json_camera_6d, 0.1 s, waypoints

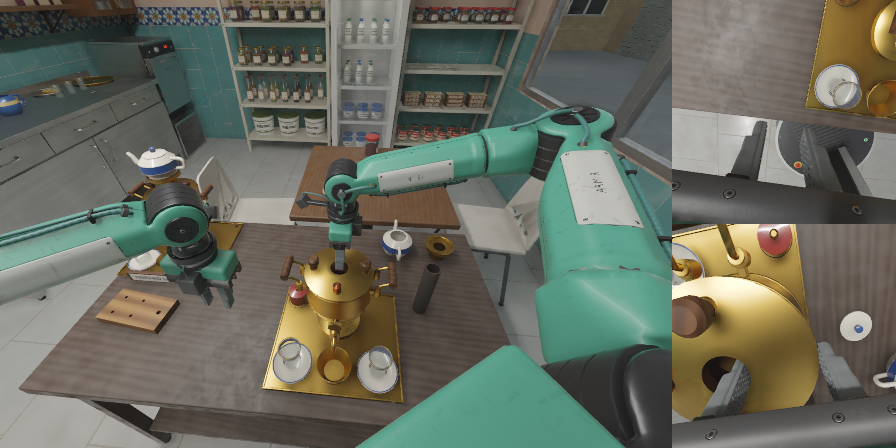R 12 74 667, -1 77 64, 10 -64 76, 63. L -226 145 515, -1 76 65, 99 9 -10, 33. Base. Head -27 40. Camera 1434, 0 -76 -65
{"right": {"position": [0.012, 0.074, 0.667], "rotation": [-0.995, -0.069, 0.067, 0.095, -0.640, 0.762], "gripper": 0.063}, "left": {"position": [-0.226, 0.145, 0.515], "rotation": [0.134, -0.641, 0.756, 0.991, 0.094, -0.096], "gripper": 0.033}, "base": [0.000, 0.000, 0.000], "head": [-0.480, 0.700]}

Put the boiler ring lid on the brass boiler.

{"right": {"position": [0.013, 0.075, 0.668], "rotation": [-0.995, -0.070, 0.066, 0.096, -0.634, 0.767], "gripper": 0.072}, "left": {"position": [-0.226, 0.145, 0.515], "rotation": [0.134, -0.641, 0.756, 0.991, 0.094, -0.096], "gripper": 0.033}, "base": [0.000, 0.000, 0.001], "head": [-0.472, 0.700]}
